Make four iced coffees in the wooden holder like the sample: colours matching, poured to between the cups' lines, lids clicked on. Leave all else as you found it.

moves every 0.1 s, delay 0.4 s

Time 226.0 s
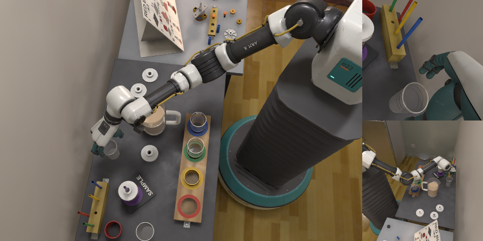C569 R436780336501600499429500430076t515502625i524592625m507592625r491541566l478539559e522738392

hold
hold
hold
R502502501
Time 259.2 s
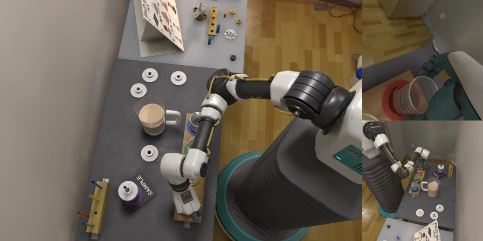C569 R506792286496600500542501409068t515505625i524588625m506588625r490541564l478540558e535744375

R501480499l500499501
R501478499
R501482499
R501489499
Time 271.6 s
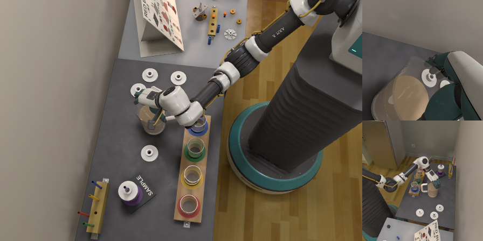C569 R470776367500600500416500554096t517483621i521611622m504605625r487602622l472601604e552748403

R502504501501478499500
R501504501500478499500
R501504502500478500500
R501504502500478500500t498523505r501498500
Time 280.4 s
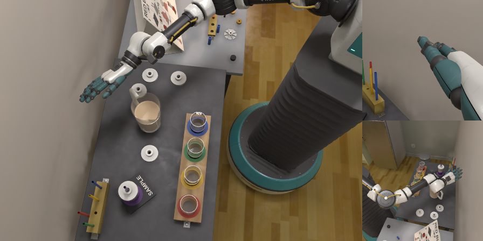C569 R441754365488569428418452468031t560602575i526642599m505653603r482644599l460623585e535721449

Rt503498500r501478492l503476494
Rt500499501i500496498m500494497
Rt499499501l501495498
R503498498499501499500
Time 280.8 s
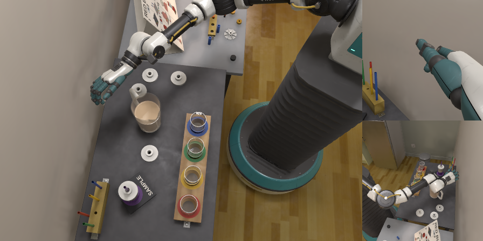C569 R441754365488569428418452468000t563598578i523586608m505595616r486591612l466586598e535721449

R505496496495502498500t500499501
R508492493488504495500
R512487490480506492500l500499500
R515485490474508488500
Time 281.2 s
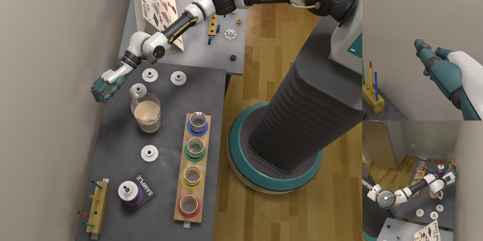C569 R441754365488569428418452468000t564596579i523580605m505584611r486578606l468570592e535721449

R517485492470508486500
R516486496471508486500
R514488498475507488500
R511491499483505491500
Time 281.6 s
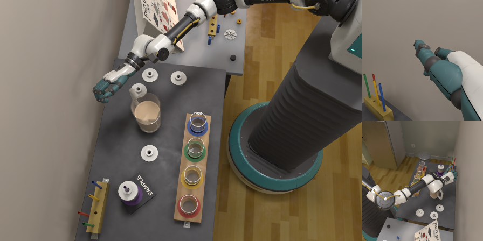C569 R443751363489555417413454482000t564595580i523580605m505584611r486578606l468569591e536722451

R507494499491503495500
hold
hold
hold
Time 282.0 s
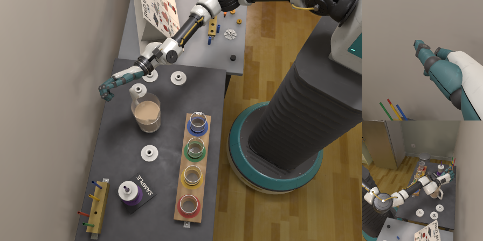C569 R448746361486525404405468505000t564595580i523580605m505584611r486578606l468568591e538723454

hold
hold
R502497498
hold
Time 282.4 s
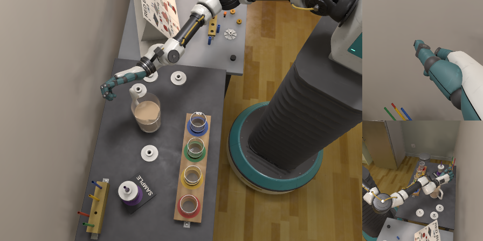C569 R448745362485520403405471508000t564595580i523580605m505584611r486578606l468568591e538722455

hold
R503497502498501499500
R504497506496503498500
R509496510492505496500
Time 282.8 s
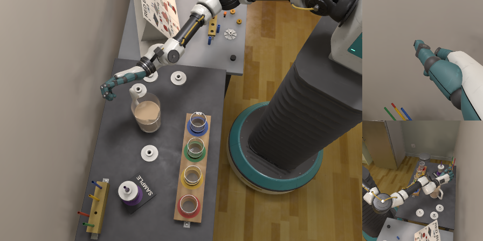C569 R448745361485520403405471508000t564595580i523580605m505584611r486578606l468568591e538722455

R512495513488506495500
R514493514485507494500
R513491514485508495500
R509489515486510496500
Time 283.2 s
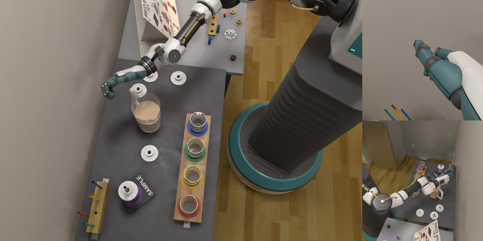C569 R449745363483517403404473512000t564595580i523580605m505584611r486578606l468568591e539721456

R504488517488511497500
R499488522489513497500
R496490525491513498500
R494496525492512499500
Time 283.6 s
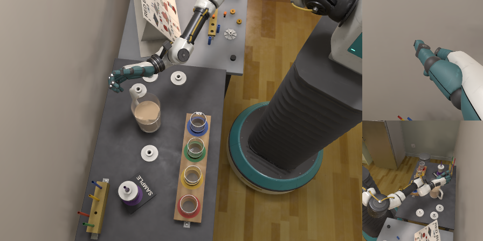C569 R453742369474501403405484525000t564595580i523580605m505584611r486578606l468568591e539716461

R495504521494510499500
R496517517495508499500
R497528514496506500500
R498537509497505500500
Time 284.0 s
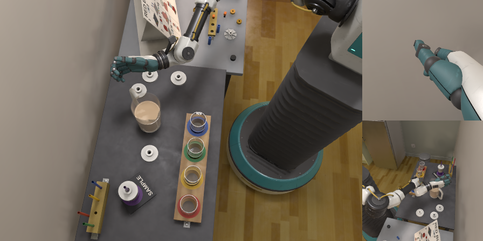C569 R452738377460490409409491541000t564595580i523580605m505584611r486578606l468568591e537709464

R499540506498504500500
R500538503
R500536502
R500532501499501500500
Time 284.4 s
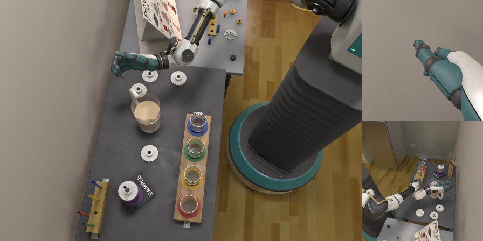C569 R449745385449483416415495552000t564595580i523580605m505584611r486578606l468568591e541717464

R501530501
R501527500
R501525500500501500500
R501519500
